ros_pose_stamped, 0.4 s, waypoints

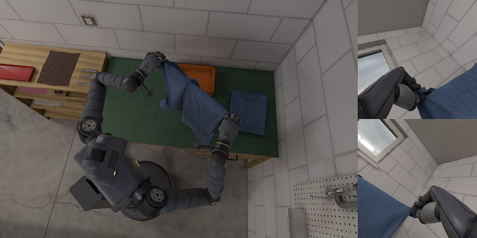R 567 -207 1460, 79 35 -50, 46 20 86, 0, tips 15 42 124, 22 49 125, 3 48 126, -12 47 122, -27 49 110. L 568 208 1463, 86 2 -50, -50 -2 -87, 0, tips 16 -32 123, 21 -45 124, 3 -45 125, -13 -47 121, -28 -49 109. Base. Camera 144 -309 2361, 26 25 -93, 71 -70 0
right_pose: {position: {x: 0.5670, y: -0.2070, z: 1.4599}, orientation: {x: 0.473, y: 0.727, z: 0.419, w: 0.269}}
right_gripper: {position: 0.0000}
right_thumb: {thumb_x: 0.0146, thumb_y: 0.0420, thumb_z: 0.1237}
right_index: {index_x: 0.0220, index_y: 0.0495, index_z: 0.1254}
right_middle: {middle_x: 0.0027, middle_y: 0.0479, middle_z: 0.1258}
right_ring: {ring_x: -0.0125, ring_y: 0.0471, ring_z: 0.1216}
right_little: {little_x: -0.0271, little_y: 0.0487, little_z: 0.1096}
left_pose: {position: {x: 0.5678, y: 0.2079, z: 1.4630}, orientation: {x: -0.622, y: 0.603, z: -0.350, w: 0.356}}
left_gripper: {position: 0.0000}
left_thumb: {thumb_x: 0.0158, thumb_y: -0.0323, thumb_z: 0.1232}
left_index: {index_x: 0.0209, index_y: -0.0453, index_z: 0.1239}
left_middle: {middle_x: 0.0034, middle_y: -0.0447, middle_z: 0.1245}
left_ring: {ring_x: -0.0126, ring_y: -0.0472, ring_z: 0.1212}
left_little: {little_x: -0.0280, little_y: -0.0491, little_z: 0.1094}
base: {forward: 0.0000, left: 0.0000, turn_left: 0.000}

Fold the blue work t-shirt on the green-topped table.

right_pose: {position: {x: 0.5681, y: -0.2070, z: 1.4815}, orientation: {x: 0.461, y: 0.724, z: 0.432, w: 0.276}}
right_thumb: {thumb_x: 0.0215, thumb_y: 0.0829, thumb_z: 0.0972}
right_index: {index_x: 0.0174, index_y: 0.0226, index_z: 0.1104}
right_middle: {middle_x: 0.0058, middle_y: 0.0347, middle_z: 0.1183}
right_ring: {ring_x: -0.0125, ring_y: 0.0471, ring_z: 0.1215}
right_little: {little_x: -0.0276, little_y: 0.0496, little_z: 0.1096}
left_pose: {position: {x: 0.5671, y: 0.2105, z: 1.4813}, orientation: {x: -0.607, y: 0.607, z: -0.362, w: 0.364}}
left_gripper: {position: 0.0003}
left_thumb: {thumb_x: 0.0205, thumb_y: -0.0728, thumb_z: 0.1012}
left_index: {index_x: 0.0181, index_y: -0.0240, index_z: 0.1119}
left_middle: {middle_x: 0.0055, middle_y: -0.0352, middle_z: 0.1182}
left_ring: {ring_x: -0.0126, ring_y: -0.0471, ring_z: 0.1212}
base: {forward: -0.0001, left: 0.0000, turn_left: 0.000}
